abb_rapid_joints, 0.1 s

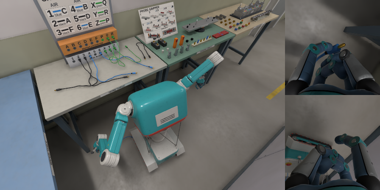R joints 49 148 -87 127 -60 44 -9, 163 -587 511, -28 0 -96, -94 18 27, 0, tips 0 18 95, 15 0 123, 0 -16 67, -15 0 123. L joints -50 42 19 129 -162 55 98, 101 581 322, 7 41 -91, 14 90 41, 0, tips 0 -18 95, 9 0 123, 0 16 67, -13 0 125. Torso joints 19. Base. Camera -424 404 1597, 55 -29 -78, -45 -89 1
T_ROB_R: MoveAbsJ [48.8,147.6,-87.2,127.1,-60.2,44.3,-9.2], vmax, fine, tool0;
T_ROB_R: g_MoveTo 0.0;
T_ROB_R: Set_thumb [0.0,18.0,95.3];
T_ROB_R: Set_index [15.4,0.0,123.0];
T_ROB_R: Set_middle [0.0,-16.1,66.7];
T_ROB_R: Set_ring [-15.4,0.0,123.0];
T_ROB_L: MoveAbsJ [-49.9,41.7,18.8,129.4,-162.2,55.4,97.8], vmax, fine, tool0;
T_ROB_L: g_MoveTo 0.0;
T_ROB_L: Set_thumb [0.0,-17.9,95.2];
T_ROB_L: Set_index [9.3,0.0,122.9];
T_ROB_L: Set_middle [0.0,16.0,66.7];
T_ROB_L: Set_ring [-12.6,0.0,124.6];
Set_torso [18.6];
Set_base [0.0,0.0,0.0];

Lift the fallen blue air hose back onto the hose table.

T_ROB_R: MoveAbsJ [47.4,147.4,-86.5,127.1,-59.6,43.6,-9.5], vmax, fine, tool0;
T_ROB_R: Set_thumb [0.0,23.4,84.5];
T_ROB_R: Set_index [15.3,0.0,123.0];
T_ROB_R: Set_middle [0.0,-16.0,75.4];
T_ROB_R: Set_ring [-15.3,0.0,123.0];
T_ROB_L: MoveAbsJ [-49.2,39.7,19.8,129.5,-161.5,56.4,95.2], vmax, fine, tool0;
T_ROB_L: Set_thumb [0.0,-23.8,84.8];
T_ROB_L: Set_index [-5.2,0.0,114.3];
T_ROB_L: Set_middle [0.0,16.6,75.9];
T_ROB_L: Set_ring [2.2,0.0,116.9];
Set_torso [19.9];
Set_base [0.0,0.1,0.0];
